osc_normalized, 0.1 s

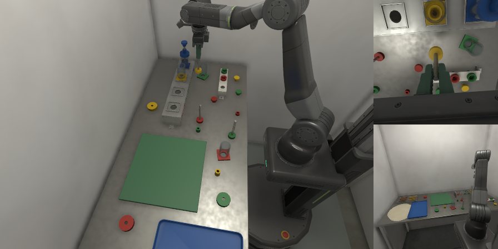R 538 -343 229, 0 0 -100, 2 -100 0, 9. Base. Camera 433 556 824, 12 -61 -78, -99 -17 -2

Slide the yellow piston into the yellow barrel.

[0.094, -0.003, 0.083, 0.000, 0.000, 0.000, 1.00, 0.000, 0.000, 0.000]
